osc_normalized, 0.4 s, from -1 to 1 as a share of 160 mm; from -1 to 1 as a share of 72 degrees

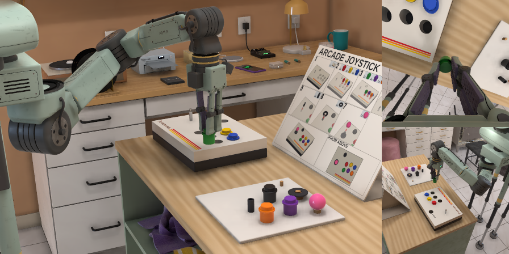R 601 -128 134, 0 -1 -100, 32 -95 0, 23. Base. Camera -42 -1439 602, 39 87 -31, 90 -43 -5

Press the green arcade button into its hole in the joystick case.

[0.174, 0.542, 0.004, -0.001, -0.005, -0.076, 0.99, 0.000, 0.000, 0.000]
